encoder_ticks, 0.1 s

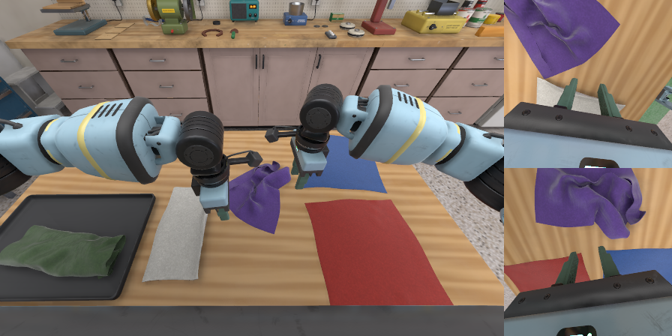R joints 102 32 -81 100 83 -93 -27, 492 -122 950, 0 4 -100, 100 8 0, 39. L joints 109 28 -92 115 87 -84 2, 407 66 946, 0 -7 -100, -100 -9 0, 39. Torso joints 446. Base. Head 0 49. Camera 169 0 1357, 66 0 -75, 0 -100 0
3205,2408,1129,3185,2990,989,1736,39,3291,2372,1001,3354,3033,1091,2066,39,446,0,0,2048,2047,2602

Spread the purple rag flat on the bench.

3203,2420,1131,3208,2997,983,1743,39,3292,2392,1002,3350,3041,1084,2040,39,446,0,0,2048,2048,2601
